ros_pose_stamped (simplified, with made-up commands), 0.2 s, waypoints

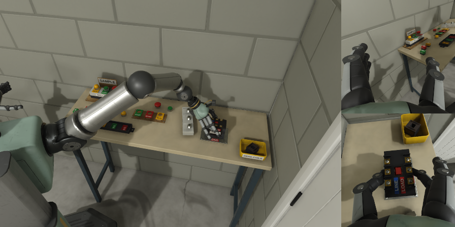R 86 -891 977, -40 -60 -69, -84 54 2, 48, tips 0 -33 144, 23 81 144, 0 33 146, -23 87 141. L 506 54 1072, 41 -91 -7, -88 -37 -31, 126, tips 0 76 145, 23 -74 147, 0 -74 147, -23 -74 147. Base. Camera -627 -415 1853, 68 -23 -70, -31 -95 0
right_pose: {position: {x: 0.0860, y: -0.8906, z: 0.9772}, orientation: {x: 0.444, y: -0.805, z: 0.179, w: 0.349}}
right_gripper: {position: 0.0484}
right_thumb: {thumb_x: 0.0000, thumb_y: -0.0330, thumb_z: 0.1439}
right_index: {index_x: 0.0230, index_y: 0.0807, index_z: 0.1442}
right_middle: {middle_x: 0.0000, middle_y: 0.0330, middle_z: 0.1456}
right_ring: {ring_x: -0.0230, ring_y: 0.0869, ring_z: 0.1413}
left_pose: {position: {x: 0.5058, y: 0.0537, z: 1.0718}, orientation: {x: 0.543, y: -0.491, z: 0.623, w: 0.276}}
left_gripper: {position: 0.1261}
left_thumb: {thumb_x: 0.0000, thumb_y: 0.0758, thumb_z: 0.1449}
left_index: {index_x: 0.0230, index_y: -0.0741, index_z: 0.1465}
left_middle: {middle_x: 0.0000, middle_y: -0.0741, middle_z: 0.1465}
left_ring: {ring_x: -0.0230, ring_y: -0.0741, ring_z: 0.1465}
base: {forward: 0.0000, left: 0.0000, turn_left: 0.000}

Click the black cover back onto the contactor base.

right_pose: {position: {x: 0.0857, y: -0.8893, z: 0.9789}, orientation: {x: 0.445, y: -0.806, z: 0.177, w: 0.349}}
right_gripper: {position: 0.0338}
right_thumb: {thumb_x: 0.0000, thumb_y: 0.0065, thumb_z: 0.1264}
right_index: {index_x: 0.0230, index_y: 0.0803, index_z: 0.1444}
right_middle: {middle_x: 0.0000, middle_y: -0.0236, middle_z: 0.1129}
right_ring: {ring_x: -0.0230, ring_y: 0.0874, ring_z: 0.1410}
left_pose: {position: {x: 0.5058, y: 0.0538, z: 1.0720}, orientation: {x: 0.543, y: -0.490, z: 0.623, w: 0.277}}
